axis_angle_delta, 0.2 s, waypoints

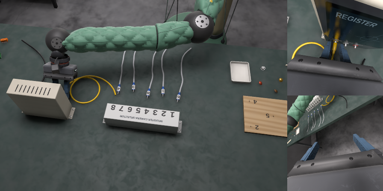R 595 -56 212, 38 69 -61, 71 -64 -29, 110. L 1047 446 37, 38 45 -81, 77 -64 0, 27. Camera 1039 1067 901, -25 -45 -86, -85 52 -3

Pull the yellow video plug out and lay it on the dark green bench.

right position: 0.0 0.0 0.0; rotation: 0.71 -0.69 0.09 0.1
left position: -0.1 0.0 0.0; gripper: 0.0
